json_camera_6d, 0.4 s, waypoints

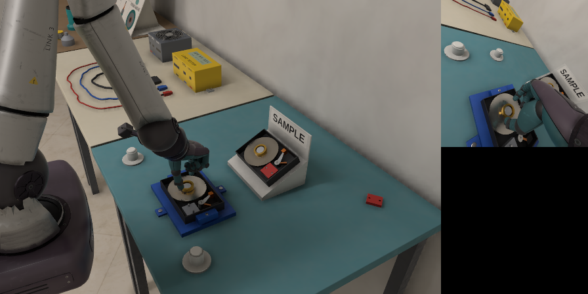R -83 75 953, 2 82 58, 39 -54 75, 26, tips 15 19 125, 15 75 125, 7 43 74, -10 40 66, -21 39 60. Base. Camera 668, -1 -82 -58
{"arm": {"position": [-0.083, 0.075, 0.953], "rotation": [-0.922, -0.206, 0.328, 0.387, -0.539, 0.748], "gripper": 0.026, "thumb": [0.015, 0.019, 0.125], "index": [0.015, 0.075, 0.125], "middle": [0.007, 0.043, 0.074], "ring": [-0.010, 0.040, 0.066], "little": [-0.021, 0.039, 0.060]}, "base": [0.000, 0.000, 0.000]}

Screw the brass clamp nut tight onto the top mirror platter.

{"arm": {"position": [-0.082, 0.077, 0.952], "rotation": [-0.862, 0.299, -0.409, -0.507, -0.491, 0.709], "gripper": 0.026, "thumb": [0.015, 0.019, 0.125], "index": [0.016, 0.075, 0.126], "middle": [0.007, 0.043, 0.074], "ring": [-0.009, 0.040, 0.066], "little": [-0.021, 0.039, 0.060]}, "base": [0.000, 0.000, 0.000]}
